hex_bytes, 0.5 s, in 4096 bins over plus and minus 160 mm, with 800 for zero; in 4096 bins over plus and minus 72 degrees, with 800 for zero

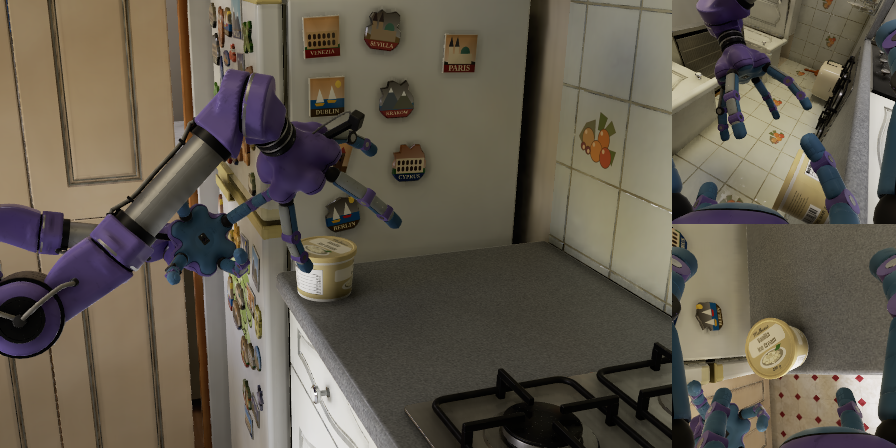R 3 392 1240, 47 71 53, -47 71 -53, 195, tips 0 -111 178, 110 0 179, 0 110 179, -110 0 179. L -194 474 1323, 45 -36 -81, -68 45 -58, 195, tips 0 115 177, 139 0 161, 0 -135 164, -40 0 179. Camera 1545, 0 32 95, 100 0 0

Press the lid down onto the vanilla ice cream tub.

80080080080080080000080081080280080080080080080080080080080E8097EA806809812000800800800800800800800800800800800800
